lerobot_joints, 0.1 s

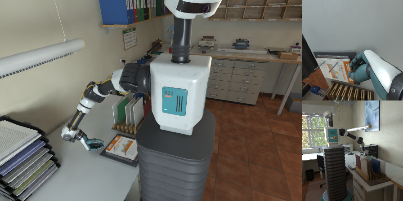R joints -40 59 60 103 -79 -1, -69 -494 68, -57 78 -24, 30 -7 -95, 15, tips 15 32 124, 21 61 125, 4 63 125, -13 62 121, -28 63 109. Torso joints 439. Base. Camera 558 110 864, -80 -31 -51, -34 94 -4
{"j1.pos": -40.0, "j2.pos": 58.6, "j3.pos": 60.3, "j4.pos": 103.3, "j5.pos": -79.0, "j6.pos": -1.4, "grip.pos": 15, "thumb_x.pos": 14.5, "thumb_y.pos": 32.3, "thumb_z.pos": 124.3, "index_x.pos": 20.6, "index_y.pos": 61.5, "index_z.pos": 125.4, "middle_x.pos": 4.0, "middle_y.pos": 62.8, "middle_z.pos": 125.1, "ring_x.pos": -12.9, "ring_y.pos": 61.9, "ring_z.pos": 121.5, "little_x.pos": -28.0, "little_y.pos": 63.1, "little_z.pos": 109.5, "t1.pos": 438.6, "forward.pos": 0.0, "left.pos": 0.0, "turn_left.pos": 0.0}

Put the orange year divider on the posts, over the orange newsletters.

{"j1.pos": -42.0, "j2.pos": 61.1, "j3.pos": 70.0, "j4.pos": 101.3, "j5.pos": -76.8, "j6.pos": -5.5, "grip.pos": 15, "thumb_x.pos": 14.5, "thumb_y.pos": 32.5, "thumb_z.pos": 124.3, "index_x.pos": 21.3, "index_y.pos": 61.1, "index_z.pos": 125.4, "middle_x.pos": 3.8, "middle_y.pos": 61.7, "middle_z.pos": 125.0, "ring_x.pos": -12.9, "ring_y.pos": 61.8, "ring_z.pos": 121.9, "little_x.pos": -27.8, "little_y.pos": 64.0, "little_z.pos": 109.4, "t1.pos": 438.6, "forward.pos": 0.1, "left.pos": 0.0, "turn_left.pos": 0.0}
